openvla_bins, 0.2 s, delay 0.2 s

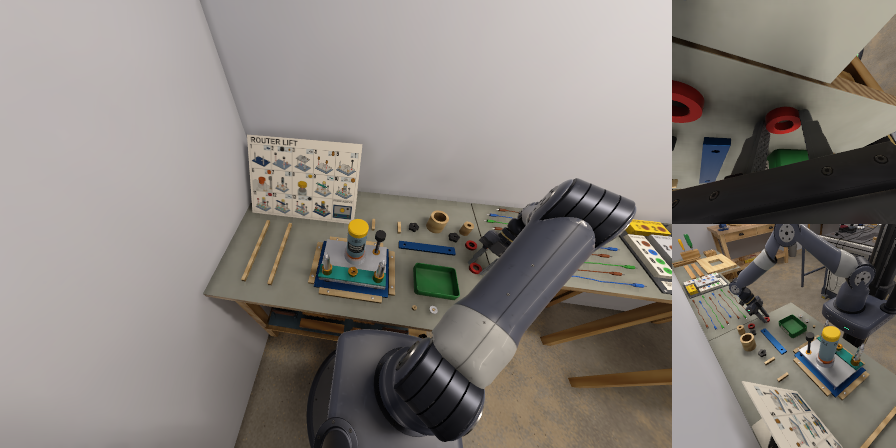R 482 144 763, -45 74 50, 53 67 -52, 36. Base. Head 9 52. Camera 707, 0 -62 -79

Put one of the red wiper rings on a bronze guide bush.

117 112 105 128 128 128 1 128 128 128 128 128
